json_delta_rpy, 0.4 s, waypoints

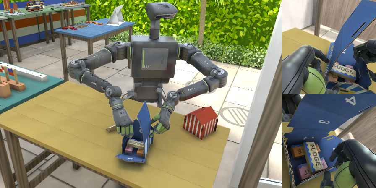R 584 -187 866, 14 6 -99, 91 38 15, 14, tips 17 27 107, 17 67 108, 6 43 74, -10 40 66, -21 39 60. L 560 -79 877, 17 -74 -65, -98 -16 -8, 41, tips 15 -9 121, 15 -87 126, 6 -44 67, -10 -41 60, -22 -41 54. Base. Camera 1516 -239 1578, -88 10 -46, 9 99 5

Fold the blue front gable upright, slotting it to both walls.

{"right": {"position": {"x": -1.4, "y": -1.1, "z": -7.3}, "rotation": {"roll": 0.1, "pitch": 0.5, "yaw": 0.1}, "grip": 0.12, "thumb": {"thumb_x": 1.0, "thumb_y": 1.8, "thumb_z": -0.1}, "index": {"index_x": -0.2, "index_y": 0.1, "index_z": 0.1}, "middle": {"middle_x": 0.3, "middle_y": 0.1, "middle_z": 3.0}, "ring": {"ring_x": 0.0, "ring_y": -0.3, "ring_z": -0.3}, "little": {"little_x": 0.3, "little_y": -0.1, "little_z": 0.0}}, "left": {"position": {"x": -2.9, "y": 6.4, "z": -0.1}, "grip": 0.46, "thumb": {"thumb_x": 0.2, "thumb_y": 1.5, "thumb_z": -1.0}, "index": {"index_x": 0.1, "index_y": -1.3, "index_z": 0.0}, "middle": {"middle_x": 0.0, "middle_y": 0.1, "middle_z": 3.9}, "ring": {"ring_x": 0.0, "ring_y": 1.0, "ring_z": 3.6}, "little": {"little_x": 0.0, "little_y": 1.2, "little_z": 2.8}}}
